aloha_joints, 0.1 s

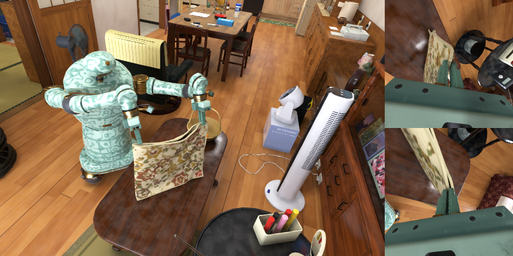R joints 138 -13 -73 42 117 -114 8, 726 89 893, 36 12 -93, 93 -13 34, 3. L joints 118 56 -48 84 130 -145 -7, 682 431 881, 34 4 -94, 93 10 35, 7. Torso joints 13. Camera 1501 -81 1598, -69 38 -62, 42 90 9
[2.066, 0.978, -0.845, 1.458, 2.265, -2.537, -0.122, 0.06, 2.409, -0.219, -1.282, 0.732, 2.035, -1.997, 0.147, 0.02, 0.013]

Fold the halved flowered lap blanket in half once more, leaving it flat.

[2.089, 0.965, -0.850, 1.439, 2.261, -2.548, -0.123, 0.06, 2.428, -0.243, -1.272, 0.675, 2.023, -1.996, 0.110, 0.00, 0.013]
